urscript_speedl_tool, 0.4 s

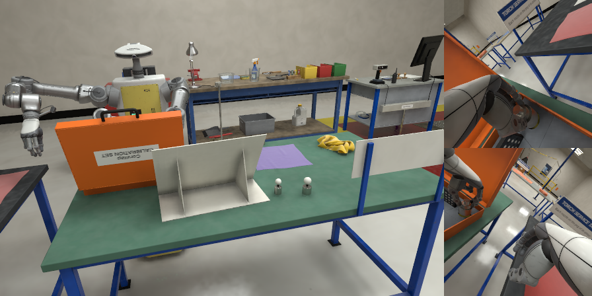R -852 469 1211, 0 100 0, 21 0 -98, 36, tips 14 25 134, 25 76 135, 6 77 135, -11 43 71. L -592 541 1145, 2 100 -4, 26 3 97, 23, tips 15 -28 134, 26 -69 136, 6 -67 135, -11 -46 60. Base. Camera 630, -2 38 93, 100 5 0

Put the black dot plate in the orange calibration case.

speedl(in_tool([0.000, 0.000, 0.000, 0.00, 0.00, 0.00]), a=5) # right
rq_move(167) # right
set_thumb([0.000, 0.000, 0.000]) # right
set_index([0.000, 0.000, 0.000]) # right
set_middle([0.000, 0.000, 0.000]) # right
set_ring([0.000, 0.000, 0.000]) # right
speedl(in_tool([0.000, 0.000, 0.049, 0.02, -0.02, 0.00]), a=5) # left
rq_move(234) # left
set_thumb([0.000, 0.000, 0.000]) # left
set_index([0.000, 0.000, 0.000]) # left
set_middle([0.000, 0.000, 0.000]) # left
set_ring([0.000, 0.000, 0.000]) # left
set_base([0.000, 0.000, 0.000])
